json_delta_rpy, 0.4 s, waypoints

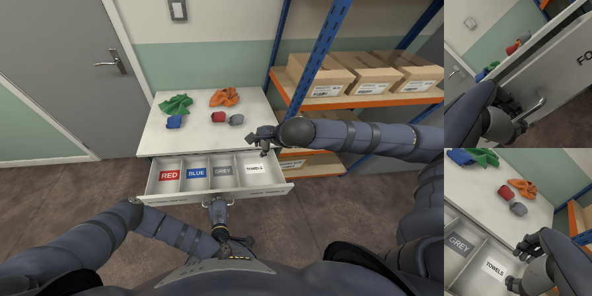R 454 -180 962, 0 0 -100, 100 5 0, 35, tips 15 22 124, 21 72 125, 4 71 125, -13 72 122, -27 74 109. L 337 -23 717, 50 0 -87, -87 1 -50, 4, tips 15 -35 124, 19 -55 126, 4 -54 124, -13 -56 122, -27 -55 109. Base. Head -5 52. Camera 125 -7 1406, 61 -5 -79, -9 -100 0

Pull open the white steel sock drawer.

{"right": {"position": {"x": -0.1, "y": 0.0, "z": 0.1}, "thumb": {"thumb_x": 0.0, "thumb_y": 0.1, "thumb_z": 0.0}, "index": {"index_x": 0.2, "index_y": 0.7, "index_z": 0.2}, "ring": {"ring_x": 0.1, "ring_y": -0.4, "ring_z": -0.1}, "little": {"little_x": -0.4, "little_y": -0.8, "little_z": 0.4}}, "left": {"position": {"x": -0.6, "y": 0.3, "z": -0.1}, "rotation": {"roll": 0.0, "pitch": 0.1, "yaw": 0.1}, "grip": 0.29, "thumb": {"thumb_x": 0.0, "thumb_y": 9.3, "thumb_z": 0.1}, "index": {"index_x": 1.0, "index_y": -13.4, "index_z": -1.0}, "middle": {"middle_x": 0.0, "middle_y": -14.1, "middle_z": 0.9}, "ring": {"ring_x": 0.0, "ring_y": -12.9, "ring_z": -0.6}, "little": {"little_x": -0.2, "little_y": -14.8, "little_z": 0.3}}, "head": {"pan": 0.1, "tilt": 0.0}}
